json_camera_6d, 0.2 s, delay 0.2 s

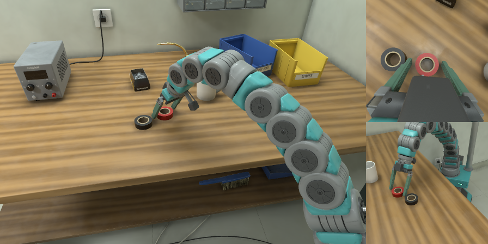R -68 -41 948, -33 46 83, 75 -40 52, 80. Camera 1328, 0 -79 -61
{"arm": {"position": [-0.068, -0.041, 0.948], "rotation": [-0.569, -0.795, 0.210, 0.753, -0.402, 0.521], "gripper": 0.080}}

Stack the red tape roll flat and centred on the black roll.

{"arm": {"position": [-0.067, -0.042, 0.948], "rotation": [-0.569, -0.795, 0.210, 0.753, -0.401, 0.521], "gripper": 0.040}}
